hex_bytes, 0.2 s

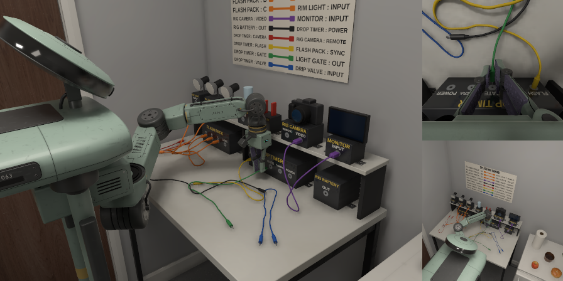R 151 572 1131, 7 100 5, -56 0 83, 9. Base. Camera 630, -2 37 93, 100 6 0

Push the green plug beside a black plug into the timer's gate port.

7E17FF8047FC7FF7E1FFF800800800
